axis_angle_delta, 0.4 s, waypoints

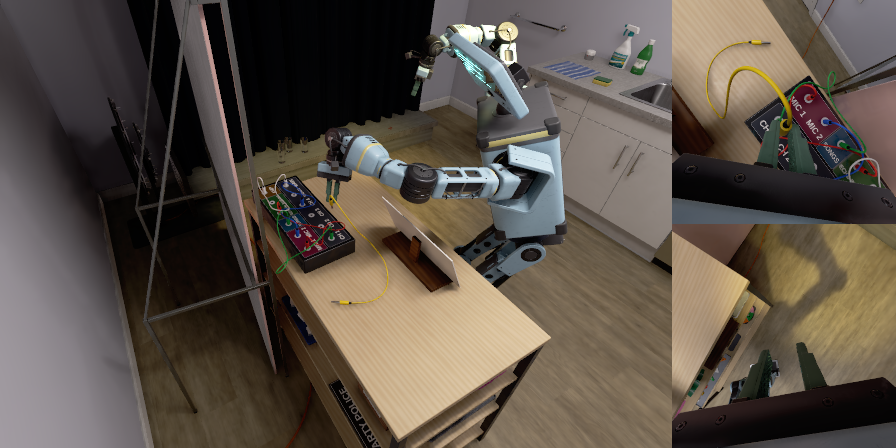R 443 -371 359, 25 0 -97, 1 -100 1, 33. L 625 370 254, 1 39 -92, 100 -3 0, 12. Base. Camera 325 1401 1086, 20 -72 -66, -96 -27 0

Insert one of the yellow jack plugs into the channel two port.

right position: 0.0 0.0 0.1; rotation: 0.73 -0.65 0.18 0.1
left position: 4.6 -4.3 -2.6; rotation: 0.63 -0.12 -0.77 23.5; gripper: 0.0
base: 0.0 0.0 0.0
